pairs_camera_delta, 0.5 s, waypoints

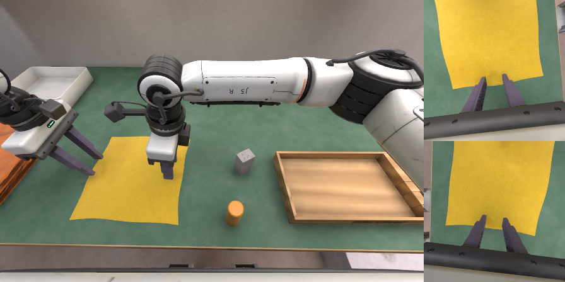R -110 69 455, -15 61 78, 4 -79 62, 40. L -324 61 463, 15 62 77, -4 78 -62, 40. Base. Head 0 52. Camera 440, 0 -62 -78

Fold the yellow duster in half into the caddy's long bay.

R: position x=+4 y=+15 z=+18 rotation rx=-0.4 ry=-0.1 rz=+0.1 | L: position x=+1 y=+11 z=+10 | base forward=+0 left=+0 turn_left=+0.0
